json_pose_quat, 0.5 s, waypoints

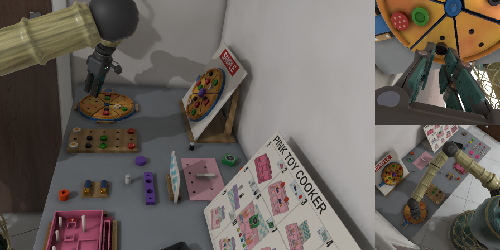R 633 162 67, -19 23 -96, -78 -63 0, 18. Camera 280 -1102 683, 47 73 -50, 87 -48 11
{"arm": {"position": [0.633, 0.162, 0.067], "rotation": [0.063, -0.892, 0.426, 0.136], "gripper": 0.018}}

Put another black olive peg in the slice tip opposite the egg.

{"arm": {"position": [0.634, 0.160, 0.052], "gripper": 0.012}}
